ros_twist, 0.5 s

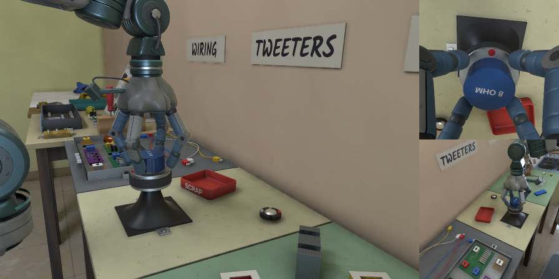R 481 81 124, 0 0 -100, 55 83 0, 68, tips 0 -44 157, 43 0 157, 0 43 157, -43 0 157. Base. Camera 381 -520 318, 34 91 -25, 94 -35 1

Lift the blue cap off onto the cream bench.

twist: {linear: {x: 0.000, y: 0.000, z: -0.001}, angular: {x: 0.00, y: 0.00, z: -2.19}}
gripper: {position: 0.068}
thumb: {thumb_x: 0.000, thumb_y: 0.000, thumb_z: 0.000}
index: {index_x: 0.000, index_y: 0.000, index_z: 0.000}
middle: {middle_x: 0.000, middle_y: 0.000, middle_z: 0.000}
ring: {ring_x: 0.000, ring_y: 0.000, ring_z: 0.000}
cmd_vel: {linear: {x: 0.000, y: 0.000}, angular: {z: 0.000}}
